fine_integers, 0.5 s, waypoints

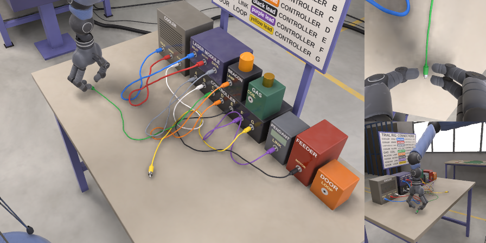R 659 31 30, 0 9 -100, -100 2 0, 25, tips 0 -24 159, 15 23 160, -15 23 160. Base. Camera 93 -925 874, 53 47 -70, 66 -75 0
65864,3129,2993,-21521,21947,936,2453,0,-2436,15856,1517,2264,16004,-1517,2270,16024,0,0,0

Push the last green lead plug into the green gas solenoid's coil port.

65778,3349,698,-21678,21702,861,2482,0,-2477,15881,1517,2275,15998,-1517,2317,16059,-1,1,-2
